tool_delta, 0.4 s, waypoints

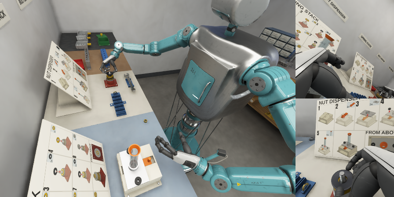R -221 551 809, 26 69 -68, -94 1 -35, 28, tips 15 16 108, 17 74 108, 6 45 64. L 143 486 288, -39 6 92, 90 21 37, 96, tips 15 12 123, 21 -106 124, 4 -106 125. Base. Camera 641, 7 69 72, 100 -10 0

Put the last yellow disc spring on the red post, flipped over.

R496501504502498502484t499503499i501493498m500500500 L500500500
